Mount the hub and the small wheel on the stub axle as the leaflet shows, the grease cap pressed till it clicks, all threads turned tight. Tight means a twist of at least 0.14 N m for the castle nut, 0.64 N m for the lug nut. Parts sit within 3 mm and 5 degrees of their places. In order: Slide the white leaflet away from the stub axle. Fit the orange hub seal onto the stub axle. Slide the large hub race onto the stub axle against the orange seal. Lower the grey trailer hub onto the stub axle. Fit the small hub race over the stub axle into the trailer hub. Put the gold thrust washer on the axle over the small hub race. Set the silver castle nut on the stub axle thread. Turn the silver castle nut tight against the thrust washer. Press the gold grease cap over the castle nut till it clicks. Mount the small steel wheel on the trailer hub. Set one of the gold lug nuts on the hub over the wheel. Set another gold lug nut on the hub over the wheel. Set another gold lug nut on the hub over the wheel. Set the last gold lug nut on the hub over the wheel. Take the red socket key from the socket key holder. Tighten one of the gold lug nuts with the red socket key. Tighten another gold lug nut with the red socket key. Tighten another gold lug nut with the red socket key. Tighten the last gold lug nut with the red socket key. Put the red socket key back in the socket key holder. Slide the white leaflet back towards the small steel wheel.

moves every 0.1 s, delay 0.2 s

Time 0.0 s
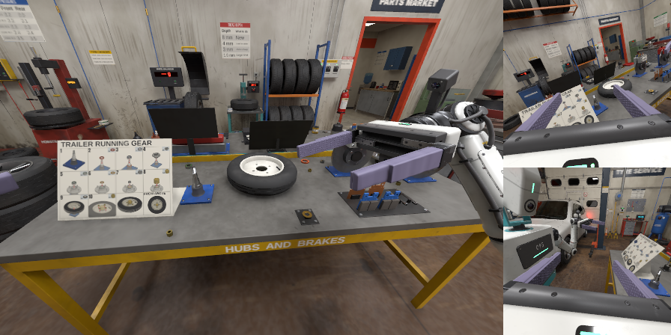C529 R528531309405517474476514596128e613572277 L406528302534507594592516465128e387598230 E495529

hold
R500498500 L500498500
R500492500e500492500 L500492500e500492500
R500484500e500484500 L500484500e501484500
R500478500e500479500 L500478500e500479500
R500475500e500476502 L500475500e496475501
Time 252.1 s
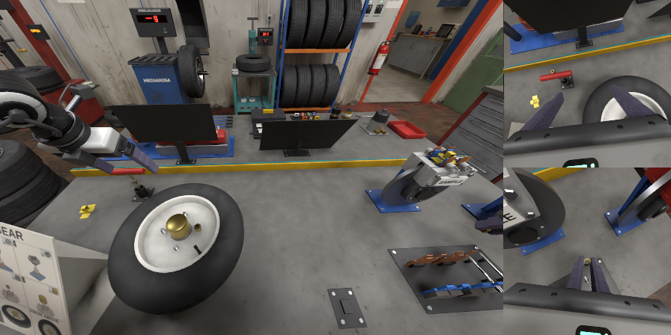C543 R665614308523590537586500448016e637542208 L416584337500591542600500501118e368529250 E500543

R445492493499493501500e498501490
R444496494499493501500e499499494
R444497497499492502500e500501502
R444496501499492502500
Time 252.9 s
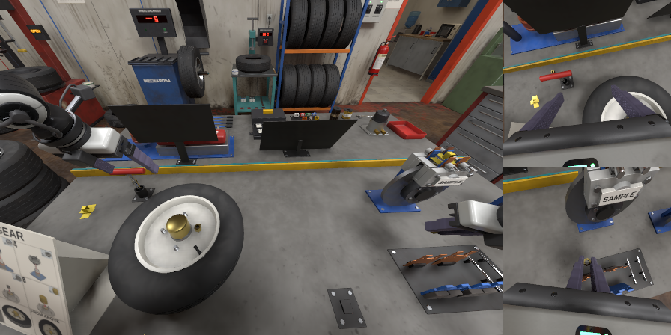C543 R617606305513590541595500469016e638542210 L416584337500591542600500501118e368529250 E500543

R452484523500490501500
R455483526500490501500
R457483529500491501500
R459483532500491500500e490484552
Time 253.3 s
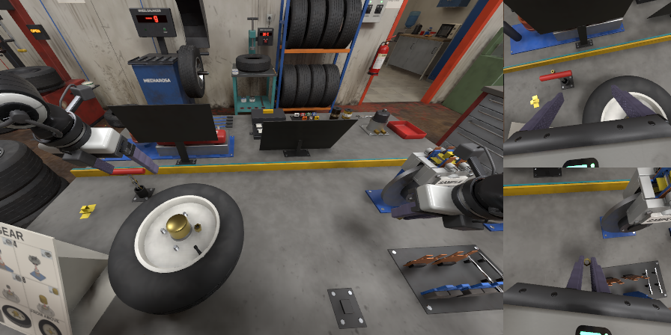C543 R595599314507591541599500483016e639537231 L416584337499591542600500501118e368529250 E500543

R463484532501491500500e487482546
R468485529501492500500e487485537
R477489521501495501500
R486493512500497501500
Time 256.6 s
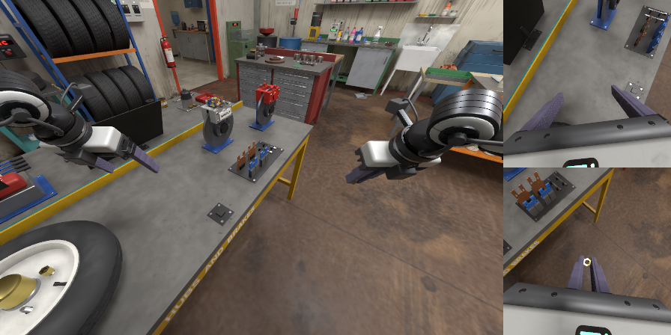C543 R574589332499591542600501500016e630529261 L416584337500591542600500501118e367529248 E500543

R499500500500500499500 B473502427
B474502430
B476501435
B478501439
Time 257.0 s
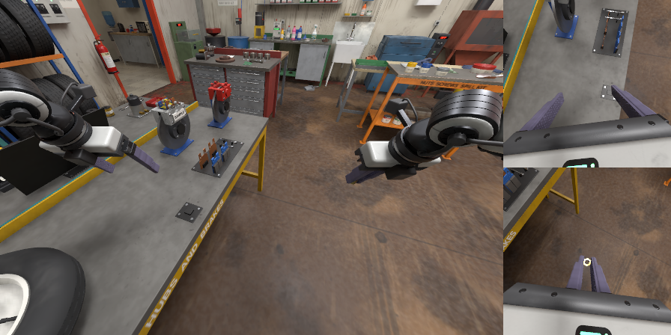C543 R573589332500591542600500501016e631529256 L416584337499591542600500501118e368529251 E500543

B480501444
B482501449
R499500500 L499500500 B483501454
R499500501 L499500500 B485501460
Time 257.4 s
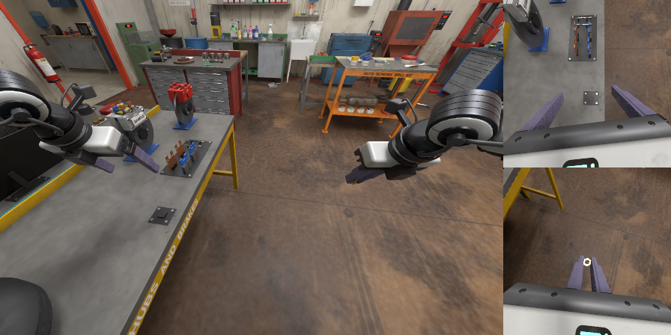C543 R573589332500591542600500501016e630529259 L416584337499591542600500501118e368529249 E500543

B488500467
B491500473
B493500479
L499500500 B495500486
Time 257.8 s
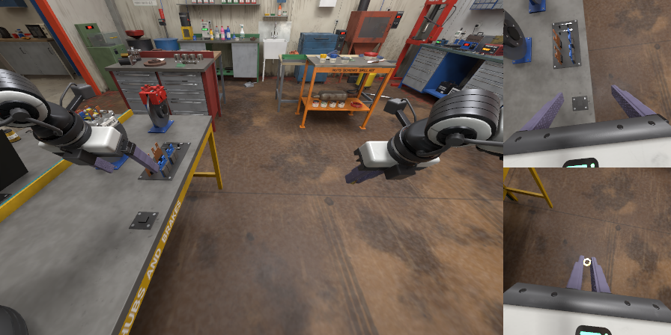C543 R573589332500591542600500501016e631529258 L416584337499591542600500501118e368529250 E500543

R499500500 L499500499 B497500494
B496500499
R499500501 B489500500
B479500500
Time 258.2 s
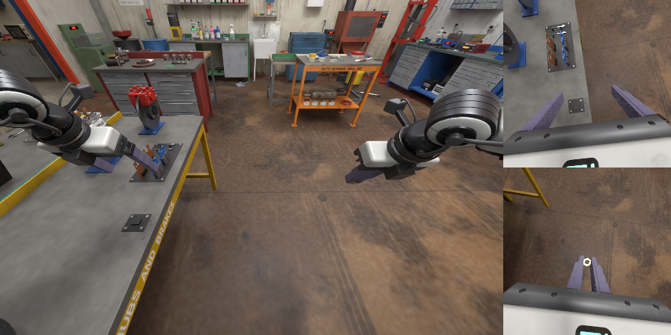C543 R573589332500591542600500501016e631528256 L416584337499591542600500501118e368529251 E500543

L500499498 B468500500
B458500500
B450500500
B444500500
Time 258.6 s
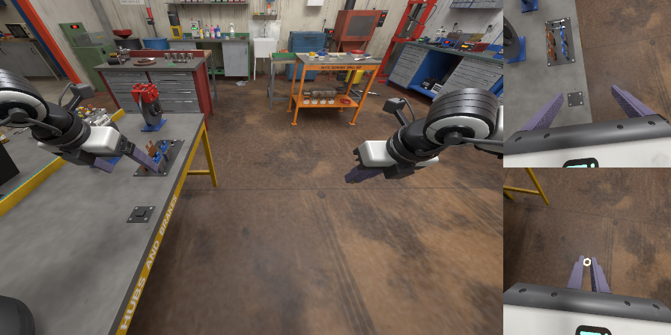C543 R573589332500591542600500500016e631528256 L416584337500591542600500500118e368529250 E500543

B439500500
B436500500
B435500501
B435500501
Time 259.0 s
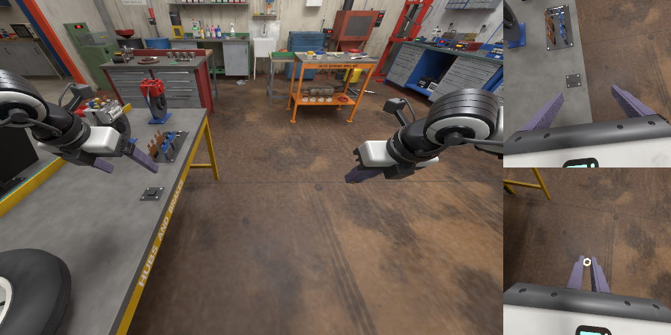C543 R573589332500591542600500500016e631528256 L416584337500591542600500501118e368529250 E500543

B437500500
B440500500
B445500500
B453500500
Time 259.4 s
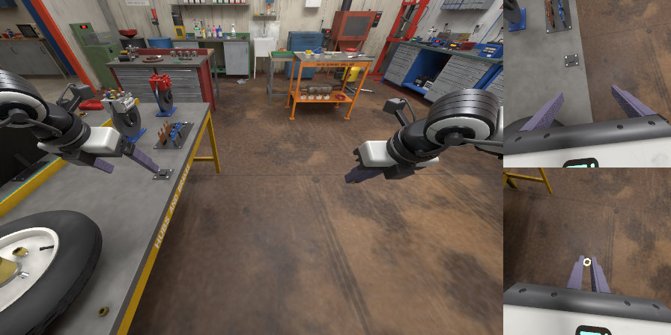C543 R573589332500591542600500500016e631528256 L416584337500591542600500501118e368529251 E500543

B461500500
B470500500
B480500500
B491500500
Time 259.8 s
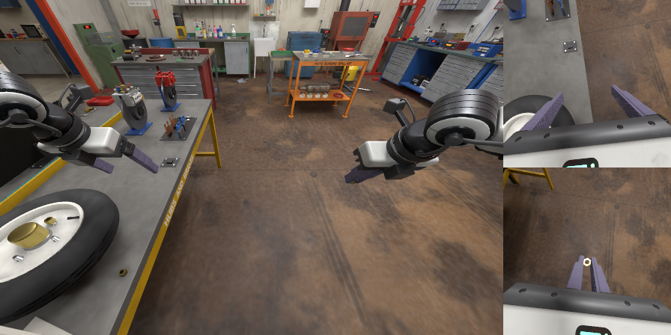C543 R573589332500591542600500500016e631528258 L416584337500591543600500501118e368529252 E500543

B500500503
B506500511
B510500521
R499500500 L499500499 B514500531
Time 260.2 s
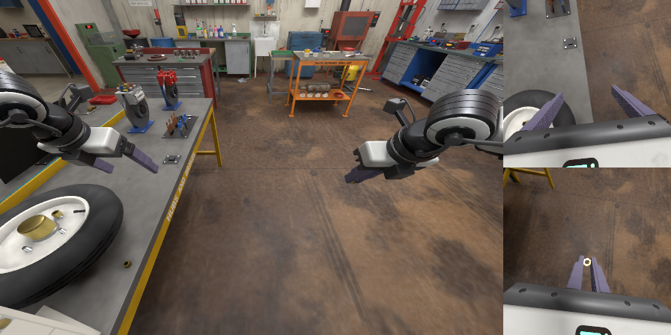C543 R573589332500591542600500500016e631528255 L416584337500591542600500500118e368529251 E500543

B518501540
B522501548
R499500501 L499501501 B526501556
R499500501 B529502563
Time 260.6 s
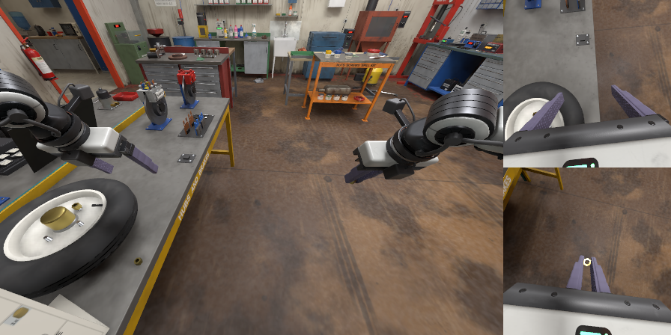C543 R573589332500591542600500501016e631528256 L415584337500591542600500501118e368529250 E500543

L499500500 B532502568
R499500500500499500500 B534502572
B535502576
B536503578
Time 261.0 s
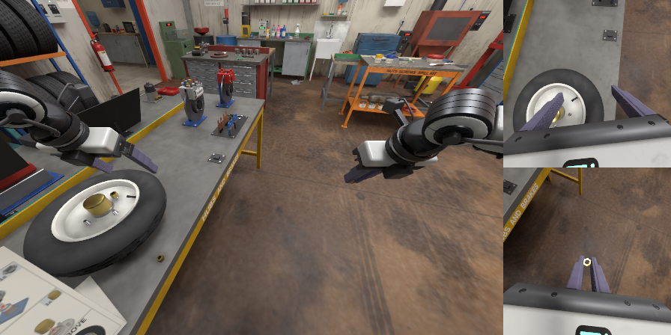C543 R573589333500591542600500501016e632528251 L415584337500591542600500501118e369529252 E500543

B537503579
L499501500 B536503578
B535503576
B534502573
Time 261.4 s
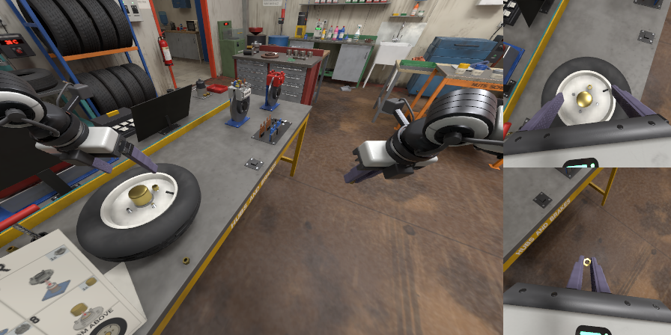C543 R573589332499591542600500501016e631528256 L415584336500591542600500500118e368529249 E500543

R499499500501500500500 B532502569
B530502564
B527502558
R501500499 B523501550
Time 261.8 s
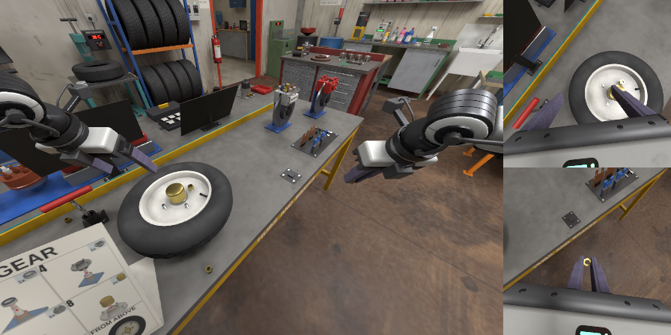C543 R572589332499591542600500501016e632528251 L415584336500591542600500500118e369529251 E500543

B519500542
L501499500 B515500533
B511500523
L501500500 B507500513
